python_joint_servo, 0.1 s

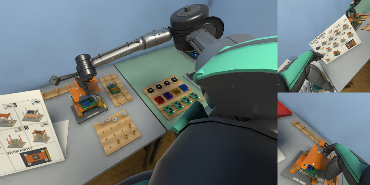R joints 92 50 -111 103 42 -58 84, 546 -199 136, 4 0 -100, 98 -18 4, 53, tips 15 12 124, 24 79 125, 6 79 125, -10 43 56, -22 42 50. L joints 54 109 -49 122 110 -51 -14, 383 372 313, 0 0 -100, -88 48 0, 96, tips 15 12 123, 21 -106 124, 4 -106 125, -13 -107 122, -28 -104 102. Torso joints 337. Base. Head -46 46. Camera 74 -58 593, 45 -50 -74, -72 -70 3
right.servo_j([1.602, 0.867, -1.938, 1.797, 0.741, -1.010, 1.471])
right.gripper.move(0.053)
right.move_thumb(0.015, 0.012, 0.124)
right.move_index(0.024, 0.079, 0.125)
right.move_middle(0.006, 0.079, 0.125)
right.move_ring(-0.010, 0.043, 0.056)
right.move_little(-0.022, 0.042, 0.050)
left.servo_j([0.944, 1.900, -0.862, 2.135, 1.924, -0.887, -0.248])
left.gripper.move(0.096)
left.move_thumb(0.015, 0.012, 0.123)
left.move_index(0.021, -0.106, 0.124)
left.move_middle(0.004, -0.106, 0.125)
left.move_ring(-0.013, -0.107, 0.122)
left.move_little(-0.028, -0.104, 0.102)
torso.move(0.337)
base.move(0.000, 0.000, 0.000)
head.move(-0.799, 0.804)

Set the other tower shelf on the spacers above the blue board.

right.servo_j([1.598, 0.846, -1.947, 1.808, 0.723, -1.025, 1.507])
right.gripper.move(0.038)
right.move_thumb(0.016, 0.021, 0.123)
right.move_index(0.023, 0.075, 0.124)
right.move_middle(0.006, 0.074, 0.124)
left.servo_j([0.944, 1.901, -0.862, 2.135, 1.925, -0.887, -0.248])
